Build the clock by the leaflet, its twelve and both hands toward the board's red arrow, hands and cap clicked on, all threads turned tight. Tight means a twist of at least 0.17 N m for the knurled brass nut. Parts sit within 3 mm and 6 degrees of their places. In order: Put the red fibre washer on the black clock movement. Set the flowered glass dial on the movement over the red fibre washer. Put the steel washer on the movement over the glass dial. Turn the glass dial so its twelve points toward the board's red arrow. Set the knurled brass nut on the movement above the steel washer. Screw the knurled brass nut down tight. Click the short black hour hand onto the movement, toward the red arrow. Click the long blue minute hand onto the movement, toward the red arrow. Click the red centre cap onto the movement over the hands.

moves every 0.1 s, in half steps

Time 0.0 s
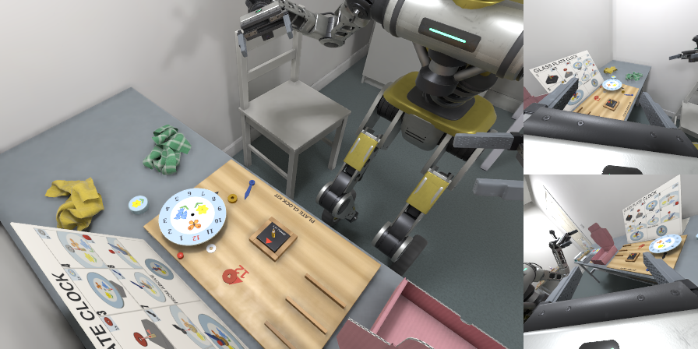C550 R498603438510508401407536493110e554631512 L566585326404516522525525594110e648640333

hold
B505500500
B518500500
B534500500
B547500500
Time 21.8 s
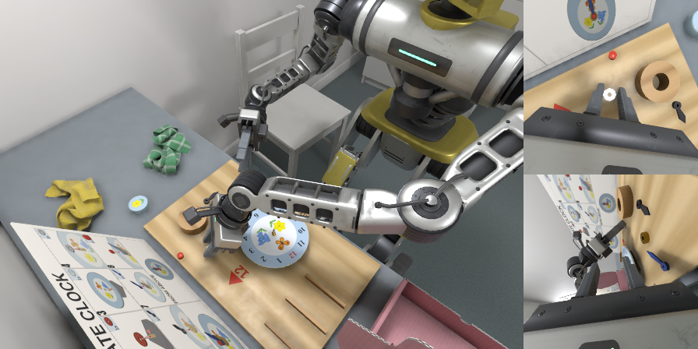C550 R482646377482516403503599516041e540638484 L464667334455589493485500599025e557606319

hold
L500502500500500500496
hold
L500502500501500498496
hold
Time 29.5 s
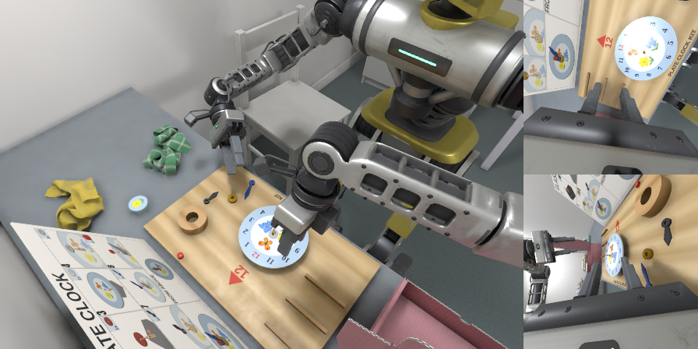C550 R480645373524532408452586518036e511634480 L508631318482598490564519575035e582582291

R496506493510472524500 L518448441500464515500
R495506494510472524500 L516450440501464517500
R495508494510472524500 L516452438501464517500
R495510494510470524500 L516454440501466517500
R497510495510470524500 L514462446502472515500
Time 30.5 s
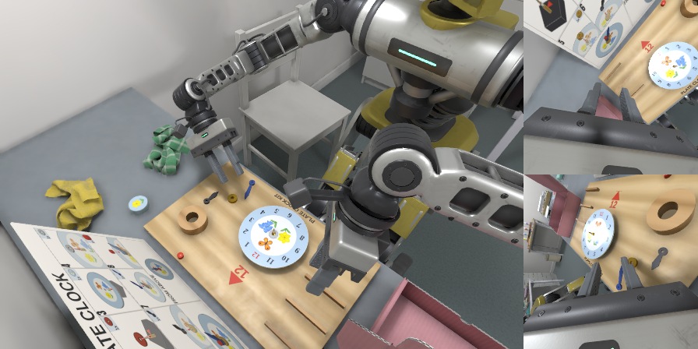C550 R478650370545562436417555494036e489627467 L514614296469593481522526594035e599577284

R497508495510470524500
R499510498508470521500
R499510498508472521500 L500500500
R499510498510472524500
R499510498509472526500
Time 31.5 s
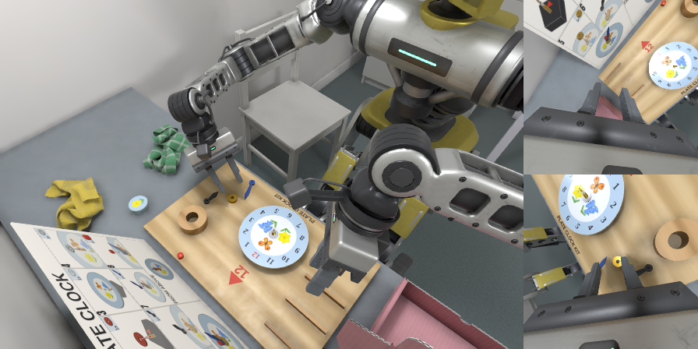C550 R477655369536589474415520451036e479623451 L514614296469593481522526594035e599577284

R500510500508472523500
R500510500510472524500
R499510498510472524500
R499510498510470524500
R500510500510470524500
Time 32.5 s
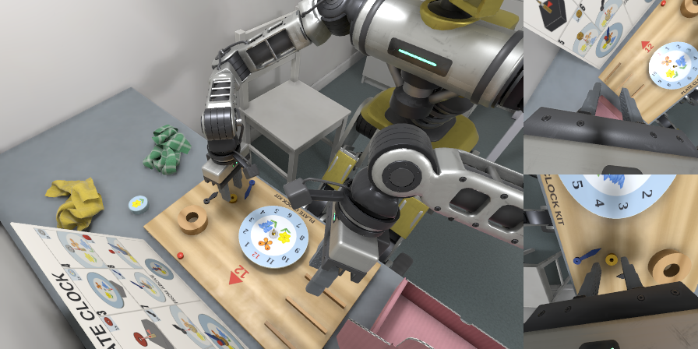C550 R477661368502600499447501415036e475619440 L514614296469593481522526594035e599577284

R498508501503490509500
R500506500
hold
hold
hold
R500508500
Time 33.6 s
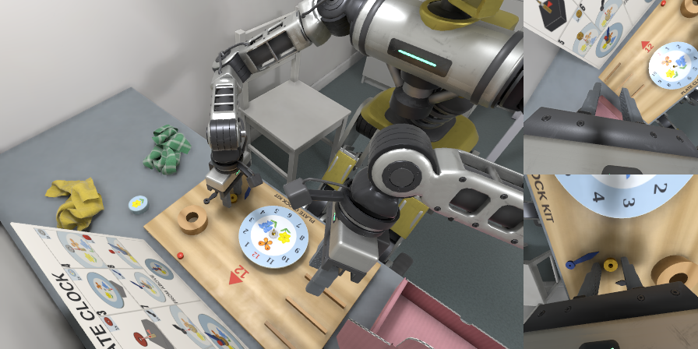C550 R476667368500600500449500414036e476620440 L514614296469593481522526594035e599577284

R500504500
hold
R498500499500500500464
R500500500
hold
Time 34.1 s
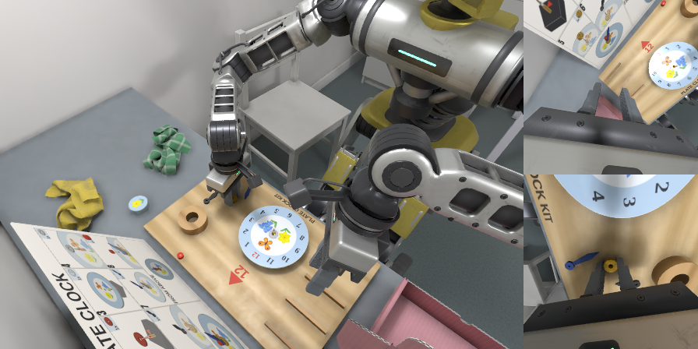C550 R476668368500600500449500414022e476620440 L514614296469593481522526594035e599577284

hold
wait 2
R503488497500496500500
R506476493500488500500
R513468485500478500500
R521468477500470500500
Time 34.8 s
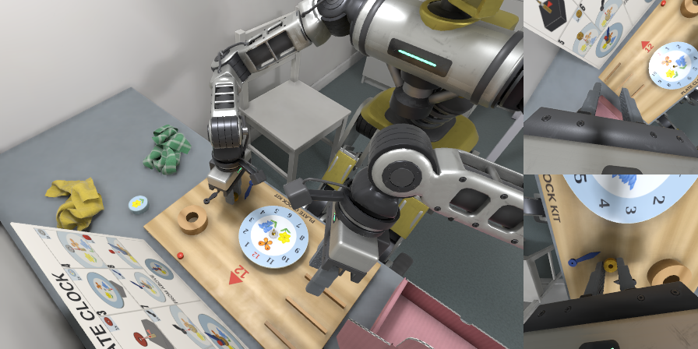C550 R477665368500600500454500411022e475619438 L514614296469593481522526594035e599577284

R526470470500466500500
R528474469500464500500e492484464
R531478467500462500500e491478462
R531482467500464500500e495482461
R531486466501464498500e500488458
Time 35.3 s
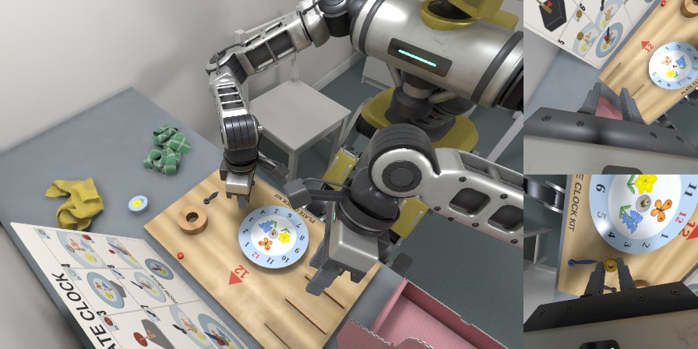C550 R485657359500600500486500401022e473615428 L514614296469593481522526594035e599577284

R532486464501464498500e498484458
R532486464500462500500e496476459
R532488464498464499500e500480458
R532492464498464499500
R532494464500464500500
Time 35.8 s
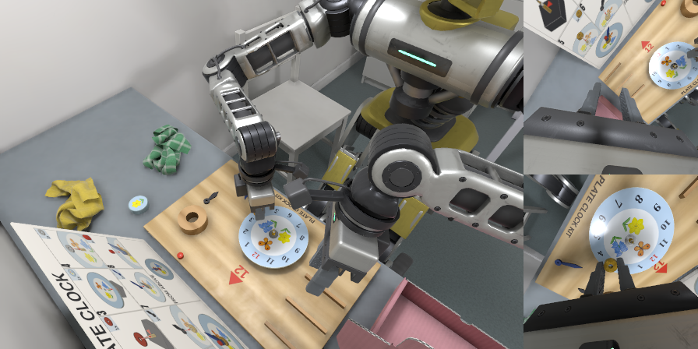C550 R494654349500600500522500403022e473611417 L514614296469593481522526594035e599577284

R532494464500464500500
R531494466500466500500
R528500471500474500500
R519502479500482500500
R510504488498490499500
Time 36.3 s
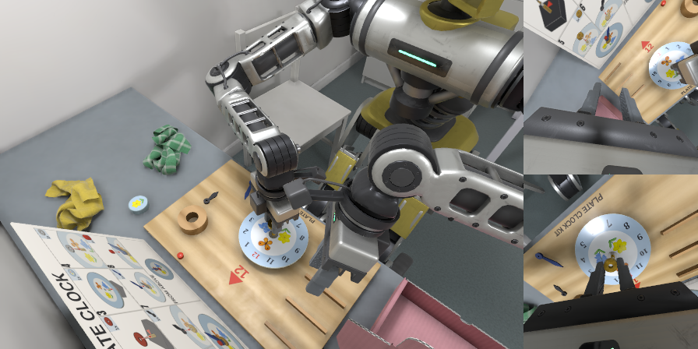C550 R501653341500600500548500412022e476609407 L514614296469593481522526594035e599577284

R503504497498494499500
R502504501500478500500
R500502500500454500500
R500500500500436500500
R500500500500426500500
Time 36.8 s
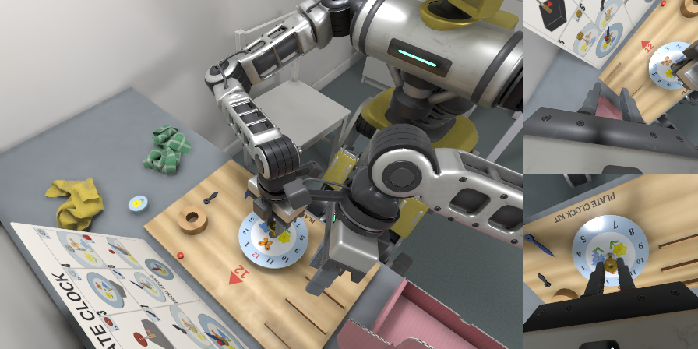C550 R502654340500600500572500431022e476608407 L514614296469593481522526594035e599577284

R500500500500420500500
R498498499500422500500
R498498499500430500500
R500500500500442500500
R500500500500466500500
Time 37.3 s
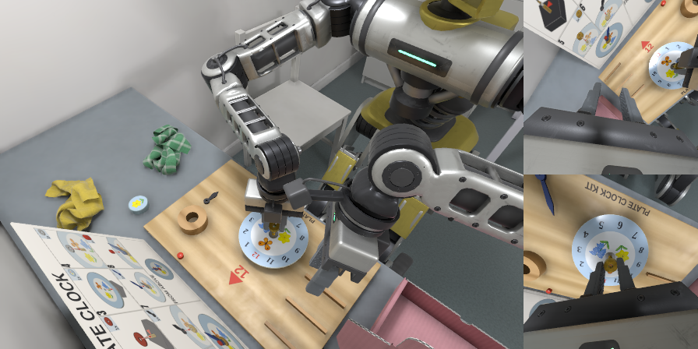C550 R502654340500600500599500485022e474604407 L514614296469593481522526594035e599577284

Re502506501
hold
R502500501500500500500
R500500500
R500506500
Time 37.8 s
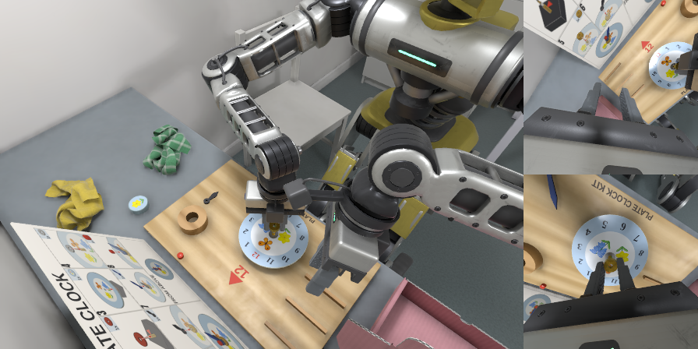C550 R502654340500600500600500495022e475605407 L514614296469593481522526594035e599577284

R498512499
R498518499
R498520499
R500522500
R500520500
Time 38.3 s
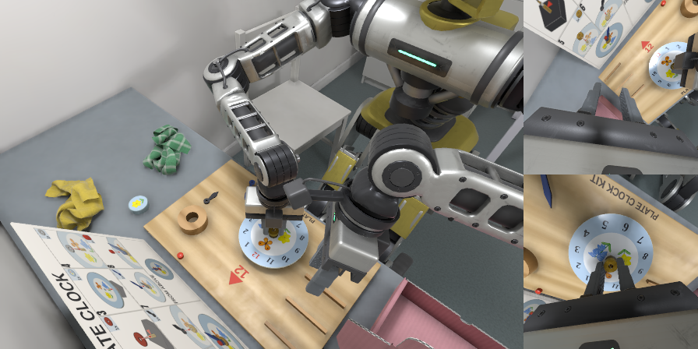C550 R501659340500600500600500495022e475607407 L514614296469593481522526594035e599577284

R500514500
R500510500
hold
hold
R500504500500530500500
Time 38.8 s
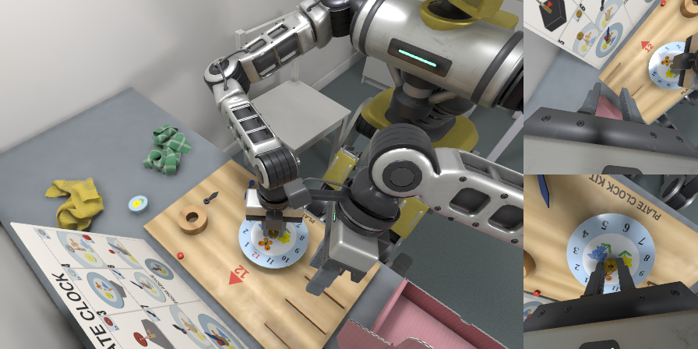C550 R501660340500600500600500493022e475607407 L514614296469593481522526594035e599577284

R500504500500562500500
R500504500500586500500
R500504500500598500500
R500504500500606500500
R500504500500608500500e513528504
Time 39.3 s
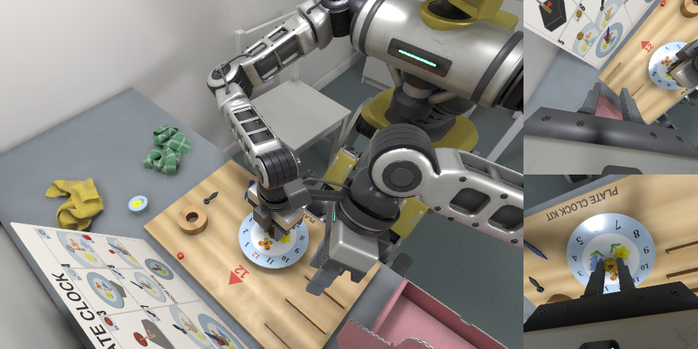C550 R501660340500600500561500421022e477611408 L514614296469593481522526594035e599577284

R500504500500608500500
R502504501500606500500
R502504501500606500500
R500504500500608500500
R500504500500608500500
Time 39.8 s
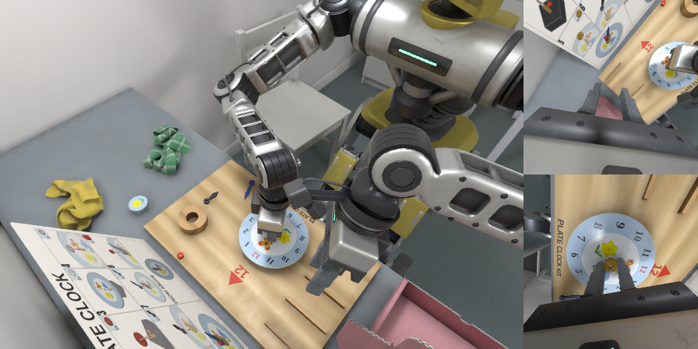C550 R501661340500600500470500405022e480617408 L514614296469593481522526594035e599577284

R500504500500608500500e504510501
R500504500500606500500e498500501
R500504500500606500500e498498501
R500504500500608500500
R500504500500608500500e501502502
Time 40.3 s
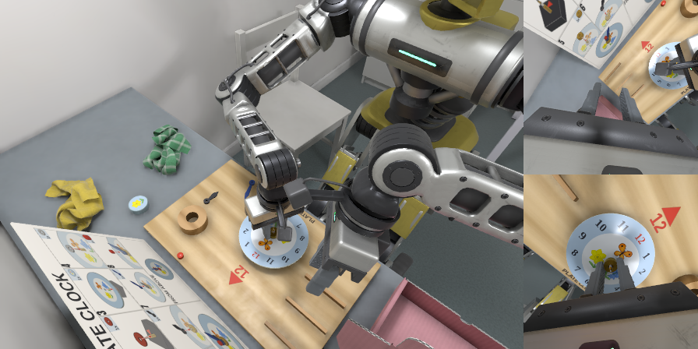C550 R501661340500600500404500471022e481618408 L514614296469593481522526594035e599577284

R500504500500608500500
R500504500500606500500e498498501
R500504500500606500500
R500504500500608500500e498496501
R500502500500608500500
